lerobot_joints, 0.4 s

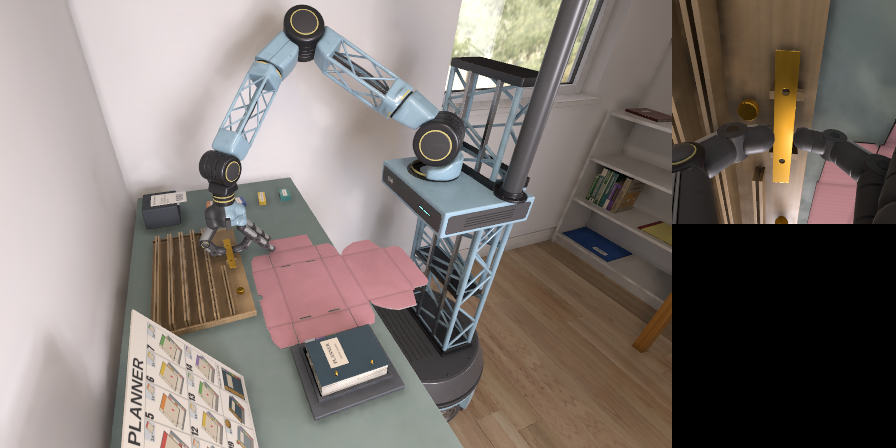R joints 44 57 52 108 -63 46 -138, 700 -65 25, 4 1 -100, -100 -1 -4, 17, tips 0 -21 158, 30 123 159, 0 19 160, -30 123 158. Torso joints 505. Base. Camera 728 865 717, -31 -78 -55, -94 35 3
{"j1.pos": 43.9, "j2.pos": 57.2, "j3.pos": 51.5, "j4.pos": 108.2, "j5.pos": -63.4, "j6.pos": 46.2, "j7.pos": -138.2, "grip.pos": 11, "thumb_x.pos": 0.0, "thumb_y.pos": -21.2, "thumb_z.pos": 158.1, "index_x.pos": 30.3, "index_y.pos": 122.5, "index_z.pos": 159.0, "middle_x.pos": 0.0, "middle_y.pos": 19.1, "middle_z.pos": 160.1, "ring_x.pos": -30.3, "ring_y.pos": 123.3, "ring_z.pos": 158.4, "t1.pos": 505.3, "forward.pos": 0.0, "left.pos": 0.0, "turn_left.pos": 0.0}

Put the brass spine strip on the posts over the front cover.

{"j1.pos": 43.6, "j2.pos": 57.5, "j3.pos": 50.9, "j4.pos": 108.2, "j5.pos": -63.9, "j6.pos": 45.7, "j7.pos": -137.9, "grip.pos": 10, "thumb_x.pos": 0.0, "thumb_y.pos": -19.2, "thumb_z.pos": 158.2, "index_x.pos": 30.3, "index_y.pos": 125.0, "index_z.pos": 156.6, "middle_x.pos": 0.0, "middle_y.pos": 17.2, "middle_z.pos": 160.1, "ring_x.pos": -30.3, "ring_y.pos": 124.8, "ring_z.pos": 157.5, "t1.pos": 505.4, "forward.pos": 0.0, "left.pos": 0.0, "turn_left.pos": 0.0}
